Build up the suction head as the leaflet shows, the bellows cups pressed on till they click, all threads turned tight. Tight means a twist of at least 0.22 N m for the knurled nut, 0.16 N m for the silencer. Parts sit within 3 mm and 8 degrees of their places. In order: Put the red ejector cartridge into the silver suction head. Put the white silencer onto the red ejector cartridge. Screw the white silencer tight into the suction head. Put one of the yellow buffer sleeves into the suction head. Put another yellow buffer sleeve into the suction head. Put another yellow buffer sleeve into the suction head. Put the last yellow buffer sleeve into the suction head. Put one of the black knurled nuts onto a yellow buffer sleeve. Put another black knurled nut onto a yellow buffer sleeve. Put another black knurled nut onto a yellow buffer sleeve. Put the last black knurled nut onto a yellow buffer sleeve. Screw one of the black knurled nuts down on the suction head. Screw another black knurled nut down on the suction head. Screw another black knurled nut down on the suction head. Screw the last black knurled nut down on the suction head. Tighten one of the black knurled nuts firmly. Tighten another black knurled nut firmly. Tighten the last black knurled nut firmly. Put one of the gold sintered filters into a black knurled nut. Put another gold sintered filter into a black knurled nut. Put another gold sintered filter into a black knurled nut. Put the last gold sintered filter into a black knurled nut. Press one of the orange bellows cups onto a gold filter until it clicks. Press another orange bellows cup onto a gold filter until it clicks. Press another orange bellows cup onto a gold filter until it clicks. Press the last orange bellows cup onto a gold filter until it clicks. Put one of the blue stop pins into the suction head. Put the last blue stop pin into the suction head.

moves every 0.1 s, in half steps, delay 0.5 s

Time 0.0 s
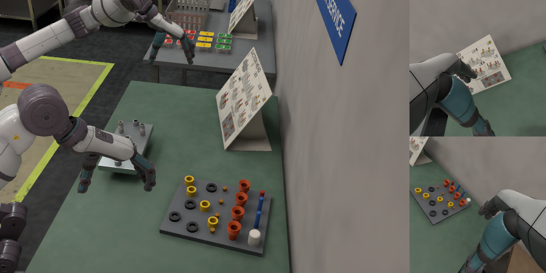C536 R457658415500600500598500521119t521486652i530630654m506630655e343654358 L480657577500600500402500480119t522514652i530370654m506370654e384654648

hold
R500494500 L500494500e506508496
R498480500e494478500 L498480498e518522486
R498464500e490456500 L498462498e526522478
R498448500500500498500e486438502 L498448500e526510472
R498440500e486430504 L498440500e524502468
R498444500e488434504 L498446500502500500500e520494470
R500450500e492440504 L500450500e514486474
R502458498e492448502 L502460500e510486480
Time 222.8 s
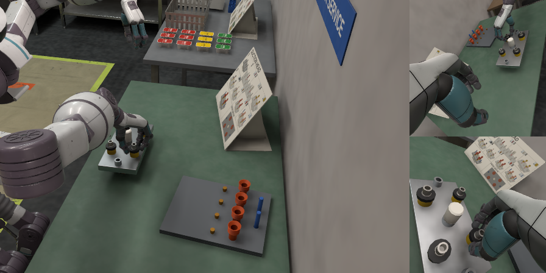C536 R449718526500600500579500561031t522531653i534583655m509584655e420630399 L438669641500600500439500579050t521477653i530407655m506406654e320648680

R498498498498570498500t508530490
R498498496498548500500m498480492e520494556
hold
Rt512530490i497487495m498478491
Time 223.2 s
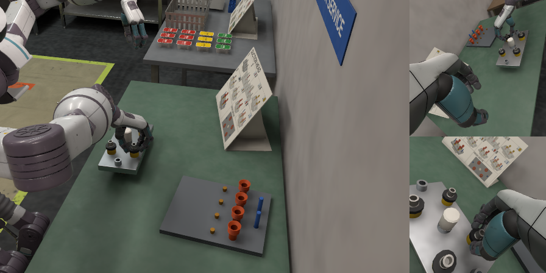C536 R449718527499600501596500528026t519534653i535579654m509582655e425630408 L438669641500600500439500579050t521477653i530407655m506406654e320648680

hold
hold
Rt506516496i498493498m498488496
Rt499500500i500499500m499500500
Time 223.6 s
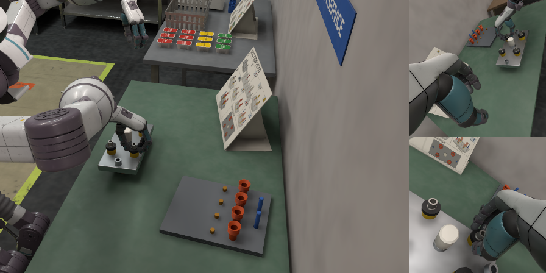C536 R450718527500600501599500490025t516534652i534576654m510584656e429628419 L438669641500600500439500579050t521477653i530407655m506406654e320647680

Rt499499500i500501500
Rt500499500m500501500
R498498494t500499500
R498496496i499499499m500500499
R498484498t500495500i499503499m500504499
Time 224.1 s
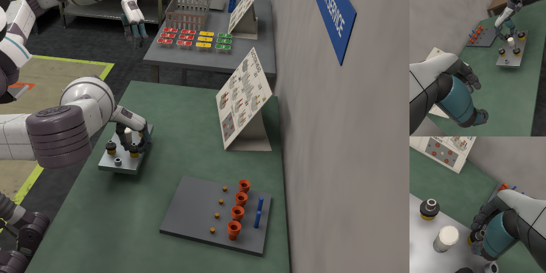C536 R450718527500600500600500490025t517534653i535576654m510584656e429628419 L438669641500600500439500579050t521477653i530407655m506406654e320647680

R498468498t502493500i499510499m500507499
R498442500t504490500i499514499m499509499e486466496
R500430508t504494500i499511500m499504499e484456500
R504440536500488500500i499504500e492464516
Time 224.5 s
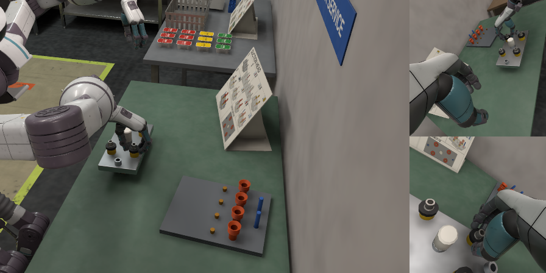C536 R449717527500600500599500489030t516533653i536580655m510586656e429628419 L438669641500600500439500579050t521477653i530407655m506406654e320647680

R508464564498474500500t502500500e506486532
R514486586498466500500m500499500e516500546
R516496592500462502500e518508550
R514500594502462500500e520516548
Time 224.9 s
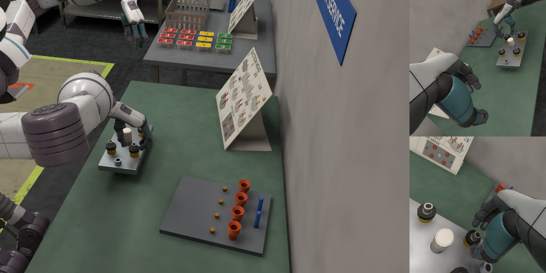C536 R449712526500600500599500488044t518526653i535589654m510592655e427625418 L438669641500600500439500579050t521477653i530407655m506406654e320647680

R512502586502466500500e518516546
R508512564502472500500
R508518542502482500500
R504530522502490498500
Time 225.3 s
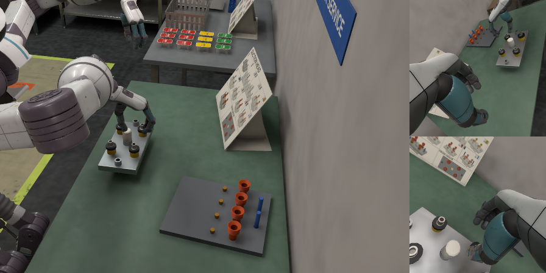C536 R451703537500600499600500503050t521523653i534593654m509594654e427620424 L438669641500600500439500579050t521477653i530407655m506406654e320648680

R502542512
R500548504e510526508
R500546502e508522508
R500542500
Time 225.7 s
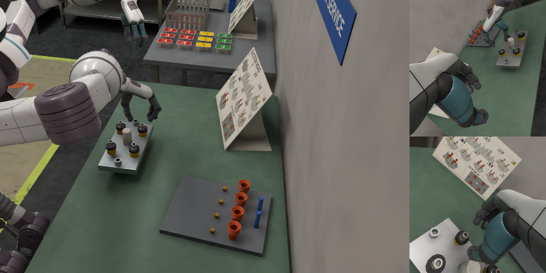C536 R453703554499600499597501526049t521523653i534593654m509593654e431623434 L438669641500600500439500579050t521477653i530407655m506406654e320648680

R500536500
R500520500
R500508500
hold
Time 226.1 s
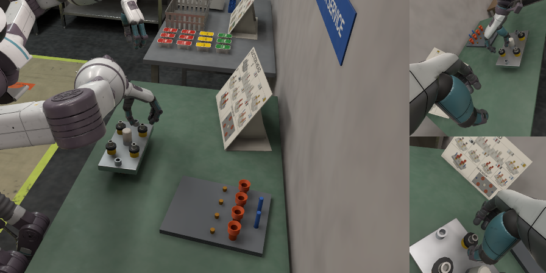C536 R454712557500600500595500530049t521523653i534593654m509593654e433629437 L438669641500600500439500579050t521477653i530407655m506406654e320648680

hold
R500500498t500502500i500498500m500497500
R500500496t500504500i500496500m500496500
Rm500496500
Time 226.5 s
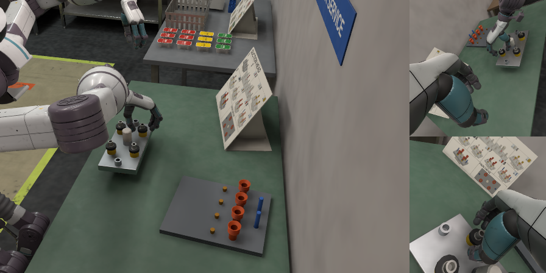C536 R454718557500600500595500530049t521523653i534593654m509593654e434632437 L438669641500600500439500579050t521477653i530407655m506406654e320648680

Rt500504500i500496500m500496500
Ri500497500m500496500
Rt500503500i500497500m500496500
Rt500503500i500497500m500496500
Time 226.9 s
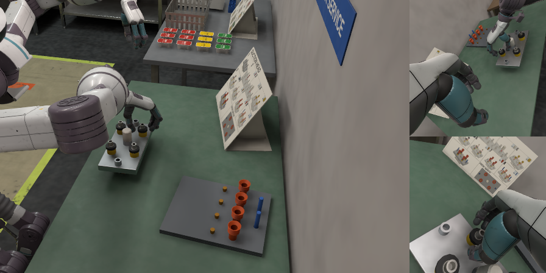C536 R453718557500600500595500530047t521524653i534592654m509592654e434632437 L438669641500600500439500579050t521477653i530407655m506406654e320648680

Rt500503500i500497500m500496500
Rt500503500i500497500m500496500
R500500500500504500500t500503500i500497500m500501500
R500500500500522500500t500503501i500497501
